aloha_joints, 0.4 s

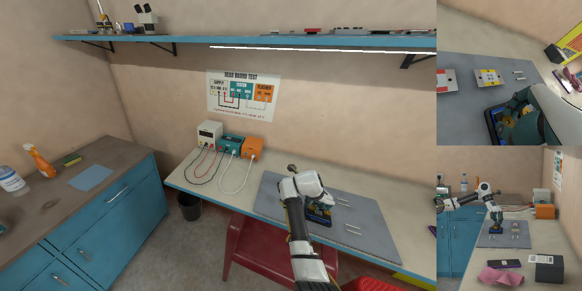R joints 28 7 81 -28 -92 62, 526 -374 49, 0 0 -100, 35 -94 0, 13, tips 25 35 122, 23 63 124, 6 64 124, -10 43 56, -22 42 51. Torso joints 412. Base. Camera 84 0 653, 82 3 -57, 4 -100 0
[0.482, 0.116, 1.414, -0.487, -1.612, 1.088, 0.13, 0.025, 0.035, 0.122, 0.023, 0.063, 0.124, 0.006, 0.064, 0.124, -0.010, 0.043, 0.056, -0.022, 0.042, 0.051, 0.412, 0.000, 0.000, 0.000]

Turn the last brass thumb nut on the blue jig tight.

[0.486, 0.115, 1.409, -0.489, -1.616, 1.095, 0.18, 0.025, 0.032, 0.122, 0.024, 0.066, 0.124, 0.005, 0.067, 0.124, -0.010, 0.044, 0.056, -0.021, 0.041, 0.052, 0.412, 0.000, 0.000, 0.000]
